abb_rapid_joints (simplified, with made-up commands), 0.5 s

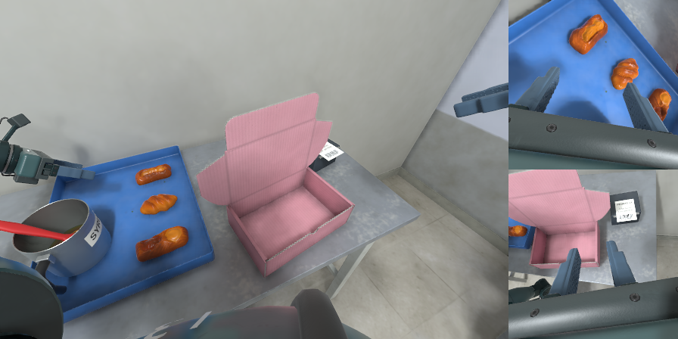R joints 57 43 -10 105 -93 99 -11, 494 -229 375, 43 63 -65, 82 -57 -1, 34. L joints -14 59 36 85 -84 80 -38, 413 546 142, 58 -41 -70, -36 -90 23, 82. Torso joints 415. Base. Camera 110 19 529, 72 17 -68, 23 -97 0
T_ROB_R: MoveAbsJ [56.7,43.2,-10.1,105.4,-93.2,98.7,-11.1], v10, fine, tool0;
T_ROB_R: g_MoveTo 34.1;
T_ROB_L: MoveAbsJ [-13.9,59.4,36.2,84.6,-84.4,79.7,-38.0], v10, fine, tool0;
T_ROB_L: g_MoveTo 82.0;
Set_torso [415.4];
Set_base [0.0,0.0,0.0];

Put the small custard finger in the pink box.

T_ROB_R: MoveAbsJ [56.5,43.2,-10.0,105.5,-93.2,98.6,-11.2], v10, fine, tool0;
T_ROB_L: MoveAbsJ [15.3,62.2,1.0,76.5,-88.8,78.3,-50.8], v300, fine, tool0;
Set_torso [416.3];
